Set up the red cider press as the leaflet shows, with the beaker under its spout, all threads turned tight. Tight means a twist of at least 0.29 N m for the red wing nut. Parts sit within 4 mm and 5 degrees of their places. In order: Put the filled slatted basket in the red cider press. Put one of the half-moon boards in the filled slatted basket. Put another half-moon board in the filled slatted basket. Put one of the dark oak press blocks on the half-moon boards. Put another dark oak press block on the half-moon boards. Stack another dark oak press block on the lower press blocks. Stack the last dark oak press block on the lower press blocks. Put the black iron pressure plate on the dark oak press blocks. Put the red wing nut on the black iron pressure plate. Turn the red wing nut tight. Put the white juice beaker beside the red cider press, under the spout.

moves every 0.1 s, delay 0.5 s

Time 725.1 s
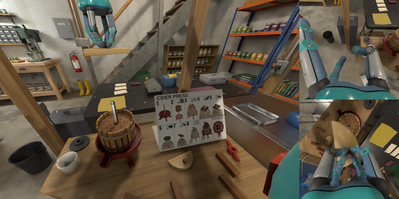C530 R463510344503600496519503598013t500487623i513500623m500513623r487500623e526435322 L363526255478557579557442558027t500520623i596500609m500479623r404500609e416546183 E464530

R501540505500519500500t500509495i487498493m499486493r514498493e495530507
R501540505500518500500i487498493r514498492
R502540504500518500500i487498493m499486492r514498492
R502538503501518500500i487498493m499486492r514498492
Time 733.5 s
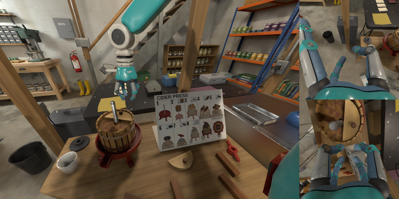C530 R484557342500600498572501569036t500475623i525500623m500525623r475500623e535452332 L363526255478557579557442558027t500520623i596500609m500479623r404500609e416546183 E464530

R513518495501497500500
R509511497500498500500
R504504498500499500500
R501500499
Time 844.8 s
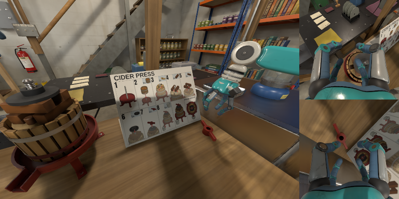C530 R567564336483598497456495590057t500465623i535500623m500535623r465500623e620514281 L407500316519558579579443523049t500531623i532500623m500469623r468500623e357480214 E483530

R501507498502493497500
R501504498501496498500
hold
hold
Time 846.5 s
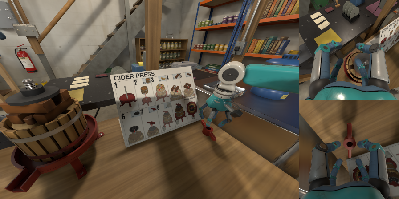C530 R568579333500600500429499570057t500465623i535500623m500535623r465500623e617518281 L407500316519558579579443523049t500531623i532500623m500469623r468500623e357480214 E483530

hold
hold
hold
R500499500
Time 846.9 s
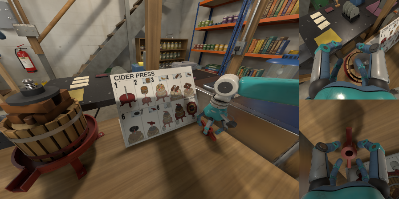C530 R567589332500600500428500570057t500465623i535500623m500535623r465500623e615521280 L407500316519558579579443523049t500531623i532500623m500469623r468500623e357480214 E483530

Rt500505500i496500500m500496500r504500500
Ri495500500m500495500r505500500
Rt500506500i495500500m500495500r505500500
Rt500506500i495500500m500495500r505500500
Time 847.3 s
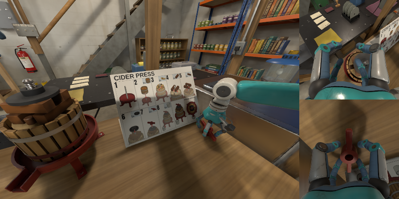C530 R567591332500600500428500570057t500465623i535500623m500535623r465500623e615522280 L407500316519558579579443523049t500531623i532500623m500469623r468500623e357480214 E483530

Rt500506500i495500500m500495500r505500500
Rt500506500i495500500m500495500r505500500
Rt500501500i495500500m500495500r505500500
Ri495500500m500495500r505500500
Ri499500500m500495500r505500500
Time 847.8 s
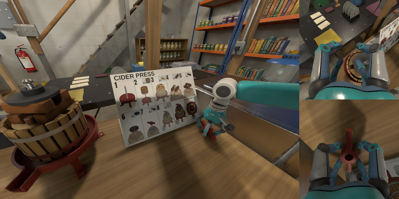C530 R567591332500600500428500570047t500470623i530500623m500531623r470500623e615522280 L407500316519558579579443523049t500531623i532500623m500469623r468500623e357480214 E483530

Rt500502499i498500499m500499499r502500499
Rt500512496i485500494m500486494r514500494
Rt500519491i474500487m500476487r524500487
Rt500519492i473500487m500475487r525500487
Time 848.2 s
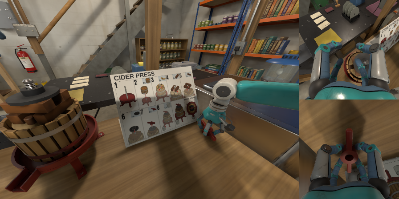C530 R567591332500600500428500570037t500474624i526500624m500525623r475500623e615522280 L407500316519558579579443523049t500531623i532500623m500469623r468500623e357480214 E483530

hold
Rt500517492i475500487
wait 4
R501497499
hold
hold
hold
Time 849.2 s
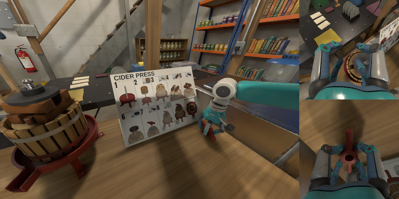C530 R567591332500600500428500570033t500477623i524500623m500523622r478500623e615522280 L407500316519558579579443523049t500531623i532500623m500469623r468500623e357480214 E483530

R500489500
R500479500
R500474500
R499474499t500520490i472501484m500473485r527501485
R500478499t500522488i469501481m500470482r530501482
R500485499t500524487i466501479m500467480r532501480
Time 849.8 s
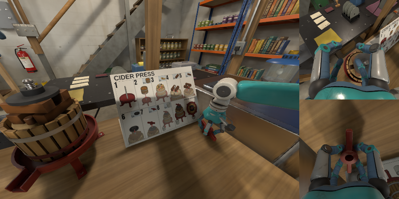C530 R567591332500600500428500570033t500476623i524500623m500523622r478500623e615521280 L407500316519558579579443523049t500531623i532500623m500469623r468500623e357480214 E483530

R500492499i466501479r532501480
R500496500i467501479r532501480
Ri467501479m500468480r532501480
Ri467501479r532501480
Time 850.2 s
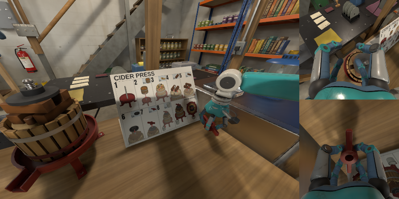C530 R567581332500600500428500570032t500477623i524500623m500523622r478500623e618517281 L407500316519558579579443523049t500531623i532500623m500469623r468500623e357480214 E483530

R500498499i467501479r532501480
Ri467502479r532502480
Ri467502479r532502480
Ri467502479r532502480
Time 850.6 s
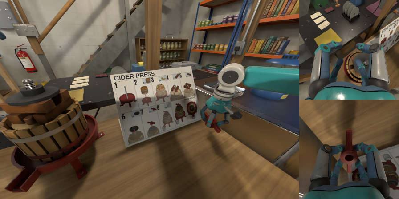C530 R567578332500600500428500570032t500477623i523500623m500522622r478500622e618517281 L407500316519558579579443523049t500531623i532500623m500469623r468500623e357480214 E483530

R500499499i467502479r532502480
Ri467502479r532502480
R500498499i467502479r532502480
Ri467502479r532502480
R496494499500499500500i467502479r532502480
R489488499500497500500i467502479r532502480
R480481500500495500500i467502479r532502480
R471474500500494500500i467502479r532502480
R464469500500492500500i467502479r532502480
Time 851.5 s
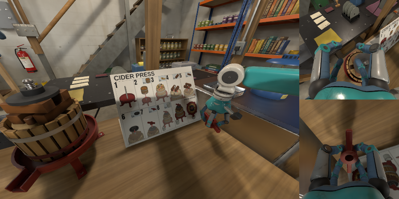C530 R567579332500600500428500570032t500477623i523500623m500522622r478500622e618517281 L407500316519558579579443523049t500531623i532500623m500469623r468500623e357480214 E483530

R461467500500491500500i467502479r532502480
R461466501500491500500i467502479r532502480
R460465500500491500500i467502479r532502480
R459465500500491500500i467502479r532503480e473482528
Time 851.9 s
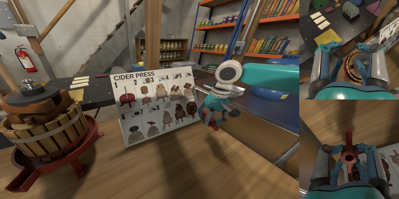C530 R559572332500600500424500565032t500477623i523500623m500522622r478500622e614516285 L407500316519558579579443523049t500531623i532500623m500469623r468500623e357480214 E483530

R460465500500491500500i467503479r532503480e474471530
R461465501500490500500t500524486i467503479r532503480e473468528
R460465500500490500500i467503479r532503480e470469525
R460465500500491500500i467503479r532503480e468467523
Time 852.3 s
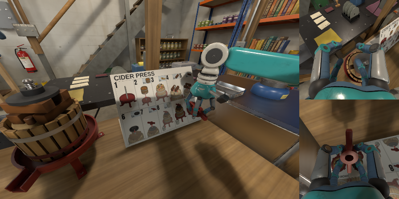C530 R544560333500600500417500555032t500477623i523500623m500522622r478500622e603514296 L407500316519558579579443523049t500531623i532500623m500469623r468500623e357480214 E483530

R460465500500491501500t500524487i466503479r532503480e467468519
R460465500500491501500i467503479r532503480e465469515
R461465500500491500500i467503479r532503480e462471512
R461465499500491500500i466503479r532503480e462470509
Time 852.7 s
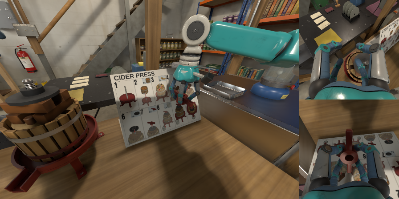C530 R526545333500600500409500542032t500477623i523500623m500522622r478500622e590501308 L407500316519558579579443523049t500531623i532500623m500469623r468500623e357480214 E483530

R460466499500491500500i466503479r532503480e463469505
R461466500501491501500i466503479r532503480e462472502
R464468500501491501500i467503479r532503480
R469472499500492500500i467503479r532503480
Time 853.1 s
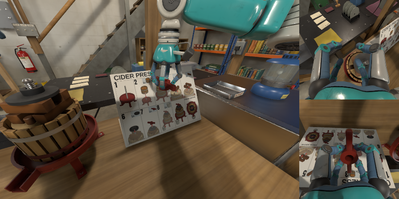C530 R508531334500600500404500529032t500477623i523500623m500522622r478500622e575487315 L407500316519558579579443523049t500531623i532500623m500469623r468500623e357480214 E483530

R475476500500494500500i467503479r532503480
R482482499500496500500i467503479r532503480
R488487499501497500500i467503479r532503480
R493492499501498500500i467503479r532503480
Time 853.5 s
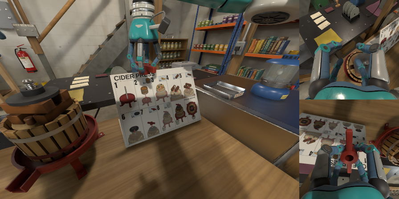C530 R491517335500600500401500516032t500477623i523500623m500522622r478500622e558475317 L407500316519558579579443523049t500531623i532500623m500469623r468500623e357480214 E483530

R497495499i467503479r532504480
Ri467504479r532504480
Ri467504479r532504480
Ri467504479r532504480
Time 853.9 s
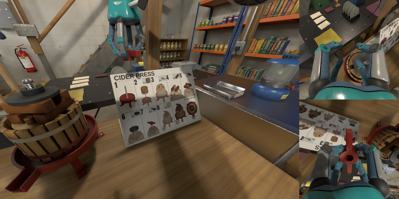C530 R480508335500600500400500507032t500477623i523500623m500522622r478500622e548469315 L407500316519558579579443523049t500531623i532500623m500469623r468500623e357480214 E483530

Ri467504479r532504480 B500500503
Rt500523487i467504479m499467479r532504480 B500500512
Ri467504479m499467479r532504480 B500500527
Ri467504479m499467479r532504480 L500498497 B500501542
R499497497i467504479m499467479r532504480 L499498497 B500502552
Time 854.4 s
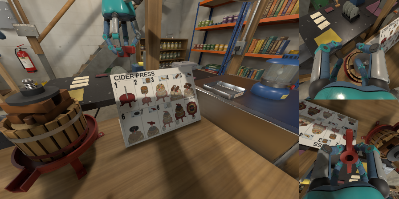C530 R479507335500600500400500506032t500477623i523500623m500522622r478500622e547469315 L407500316519558579579443523049t500531623i532500623m500469623r468500623e357480214 E483530

R499498499i467504479m499467479r532504480 B500504560
R499499501i467504479m499467479r532504480 L499499500500499499500 B501506567
Ri467504479m499467479r532504480 B501508570
R499498499i467504479m499467479r532504480 L499499499500500500500 B500511567
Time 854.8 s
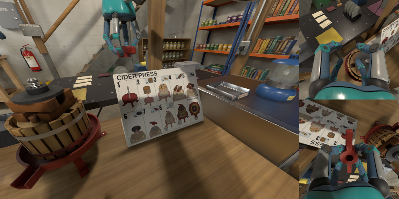C530 R479507335500600500400500506032t500477623i523500623m500522622r478500622e547469315 L407500316519558579579443523049t500531623i532500623m500469623r468500623e357480214 E483530

Ri467504479m499467479r532504480 B500514565
Ri467504479m499467479r532504480 B500516562
Ri467504479m499467479r532504480 B500519554
Ri467504479m499467479r532504480 L501499500 B501521545
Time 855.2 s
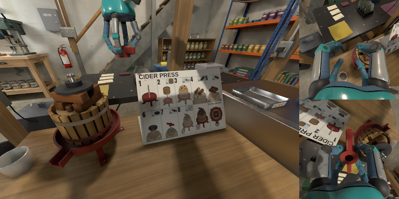C530 R479507335500600500400500506032t500477623i523500623m500522622r478500622e546469315 L407500316519558579578442524049t500531623i532500623m500469623r468500623e357480214 E483530

Ri467504479m499467479r532504480 B502522536
Ri467504479m499467479r532504480 B502524521
Ri467504479m499467479r532504480 L501499500
R502497498i467504479m499467479r532504480
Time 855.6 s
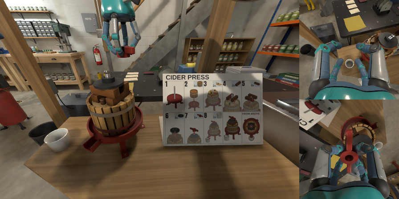C530 R479507335501600500400501506032t500477623i523500623m500522622r478500622e545469316 L406500316519558579578443524049t500531623i532500623m500469623r468500623e358480211 E483530

Ri467504479m499467479r532504480
Ri467504479m499467479r532504480
Ri467504479m499467479r532504480 L501498500
Ri467504479m499467479r532504480
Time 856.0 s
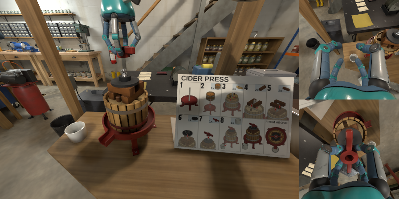C530 R479507335501600500400501506032t500477623i523500623m500522622r478500622e546469314 L407500316519558579578443524049t500531623i532500623m500469623r468500623e357480213 E483530

Ri467504479m499467479r532504480
Ri467504479m499467479r532504480
Ri467504479m499467479r532505480
Ri467505479m499467479r532505480
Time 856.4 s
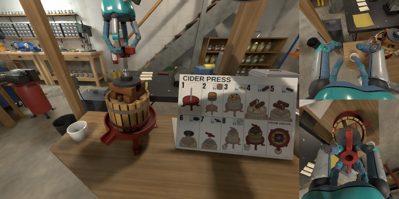C530 R479507335500600500400500506032t500477623i523500623m500522622r478500622e547469315 L407500316519558579578443524049t500531623i532500623m500469623r468500623e357480214 E483530

R500499499i467505479r532505480 B500500500
R501505500i467505479r532505480
R500509498500501501500i467505479r532505480
R502511501i467505479r532505480 L501499500
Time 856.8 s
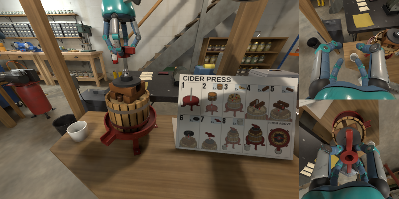C530 R479507335500600500400500506032t500477623i523500623m500522622r478500622e547469315 L407500316519558579578443524049t500531623i532500623m500469623r468500623e357480214 E483530

R502510502i467505479r532505480 L502500503
R502503499i467505479r532505480 L502498500
R500497497i467505479m499466478r532505480 L500497496
Ri467505479m499466478r532505480
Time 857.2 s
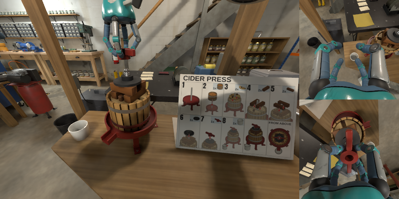C530 R479510335500600500400500507032t500477623i523500623m500522622r478500622e547471315 L407500316519558579578443524049t500531623i532500623m500469623r468500623e357480214 E483530

R498498500i467505479r532505480 L499499499
Ri467505479m499467479r532505480
Ri467505479m499467479r532505480
R501497497i467505479r532505480
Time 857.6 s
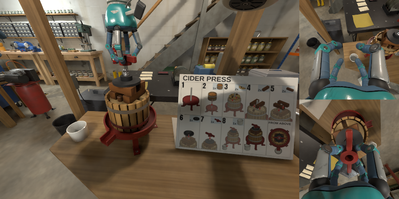C530 R479513335500600500400500507032t500477623i523500623m500522622r478500622e548473315 L407500316519558579578443524049t500531623i532500623m500469623r468500623e357480214 E483530

Ri467505479m499466478r532505480
Ri467505479m499466478r532505480
Ri467505479r532505480
R500499499t500522488i467505479m499467479r532505480
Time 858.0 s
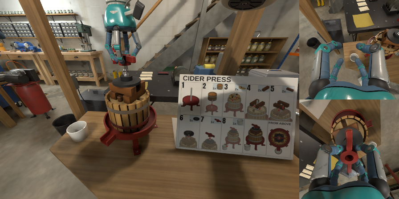C530 R479513336500600500400500507032t500477623i523500623m500522622r478500622e547473315 L407500316519558579578443524049t500531623i532500623m500469623r468500623e357480214 E483530

R499504500i467505479m499467479r532505480
R499508501i467505479m499466478r532505480
R500508500i467505479m499466478r532505480
R500506499i467505479m499466478r532505480
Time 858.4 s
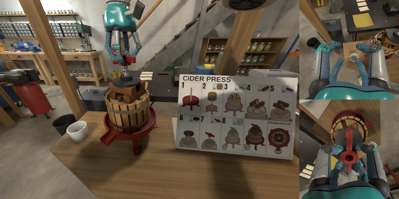C530 R479513335500600500400500507032t500477623i523500623m500522622r478500622e547473315 L407500316519558579578443524049t500531623i532500623m500469623r468500623e357480214 E483530

R500504498i467505479m499467479r532505480
R500502499i467505479m499467479r532505480
R500501499i467505479m499467479r532505480
Ri467505479m499466478r532505480
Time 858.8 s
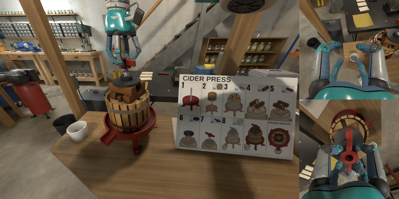C530 R479517336500600500400500507032t500477623i523500623m500522622r478500622e547475315 L407500316519558579578443524049t500531623i532500623m500469623r468500623e357480214 E483530

Ri467505479m499466478r532505480
Ri467505479m499467478r532505480
R500499498500506500500i467505479m499467479r532505480
R500499498500526500500i467505479m499467479r532505480
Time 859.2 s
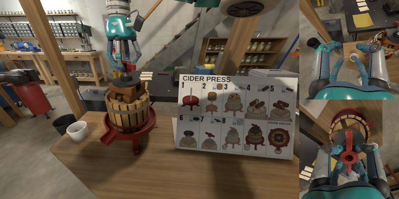C530 R479519336500600500400500507032t500477623i523500623m500522622r478500622e547476315 L407500316519558579578443524049t500531623i532500623m500469623r468500623e357480214 E483530

R500499498499544500500i467505479m499467479r532505480
R499499498499551500500i467505479m499467479r532505480
R499499497500552500500i467505479m499467479r532506480e498501500
R499499497500552500500i467506479m499466478r532506480
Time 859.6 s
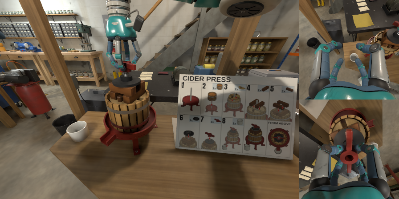C530 R479519336500600500401500511032t500477623i523500623m500522622r478500622e547476315 L407500316519558579578443524049t500531623i532500623m500469623r468500623e357480214 E483530

R499499497500552501500i467506480m499467480r533506480
R498499497500552501500i467506480m499468480r533506480
R498499497499552500500i467506480m499468480r532506480
R498499497499553500500i467506479m499467479r532506480
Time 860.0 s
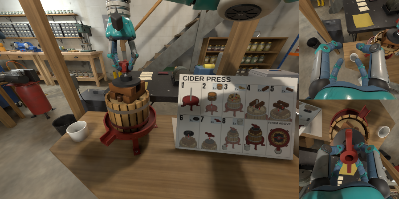C530 R479519336501600500439500579032t500477623i523500622m500522622r478500622e546476314 L407500316519558579578443524049t500531623i532500623m500469623r468500623e357480214 E483530

R497499498500553501500i467506479m499468480r533506479
R497499498500552501500i467506479m499468480r533506479e499498500
R497499498500545500500i467506479m499468480r532506480e501493500
R497498498500526500500i467506479m499468480r533506479
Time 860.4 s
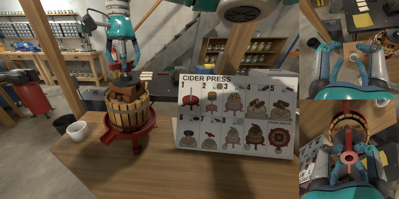C530 R479519336501600500513500599032t500477623i523500622m500522622r478500622e546478314 L407500316519558579578443524049t500531623i532500623m500469623r468500623e357480214 E483530

R497498498500509501500i467506479m499468481r533506479
Ri467506479m499468480r533506479
Ri467506479m499468480r533506479
R497499498t500515493i477502488m499478489r523502488
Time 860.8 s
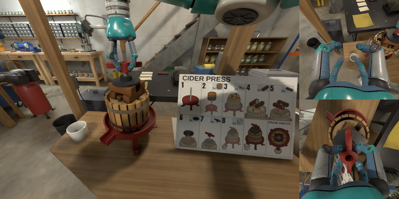C530 R479519336501600500570499571032t500477622i523500622m500522622r478500622e545478314 L407500316519558579578443524049t500531623i532500623m500469623r468500623e357480214 E483530

Rt500504499i494501498m500494498r506501498
R497498498t500499500i501500500m500501500r499500500
Rt500497500i502500500m500502500r498500500
R498497499501500501500t500496500i503500500m500502500r497500500
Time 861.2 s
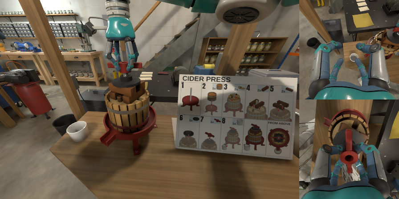C530 R479519336501600500576499565032t500477622i523500622m500523622r478500622e546478314 L407500316519558579578443524049t500531623i532500623m500469623r468500623e357480214 E483530

R499495499503500503500t500494500i505500500m500504500r495500500
R500493499506500506500t500487500i513500500m500513499r485500499
R501491499509500508500t500480500i521500500m500524498r477500499
R501489499511500510500t500474500i526500500m500528499r474500500
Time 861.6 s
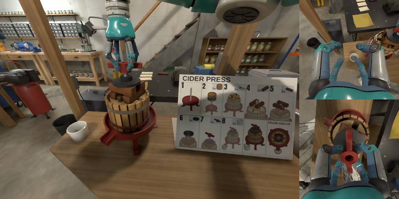C530 R478519336501600500576499565037t500476623i525500623m500526623r475500623e546478314 L407500316519558579578443524049t500531623i532500623m500469623r468500623e357480214 E483530

R500488499513500512500t500474500i528500500m500527500r473500500
R499487501514500513500t500475500i525500500m500522501r477500501e522500504
R498489502513500512500i520500499m500517500r481500499
R497490503511500510500t500492500r489500499
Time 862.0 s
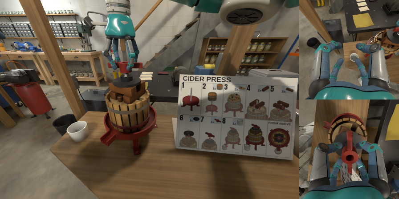C530 R478517336493599509576500565062t500462623i536500623m500538623r462500623e551479315 L407500316519558579578443524049t500531623i532500623m500469623r468500623e357480214 E483530

R497491503509500509500t500495500
R498493502508500507500t500497500
R499495501506500504500t500499499
R494497499503501503500
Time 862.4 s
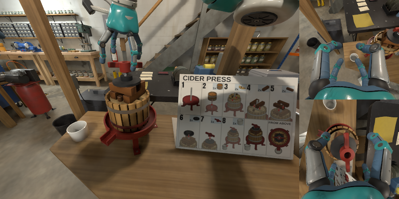C530 R477511337475593528575500566124t500431623i568500624m500568623r432500624e560479317 L407500316519558579578443524049t500531623i532500623m500469623r468500623e357480214 E483530

R478498494t500501500 L500499499
R464499494501500500500
R460499506
R467499521
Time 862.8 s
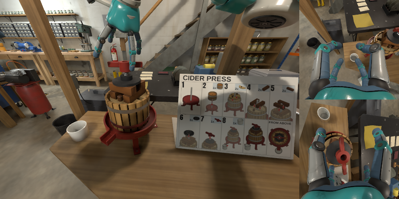C530 R476509338466586539575500566126t500427623i573500623m500573623r427500623e564481317 L407500316519558579578443524049t500531623i532500623m500469623r468500623e357480214 E483530

R483499534500499500500
R499499539e495493499
R517498536
R531499526r502500501
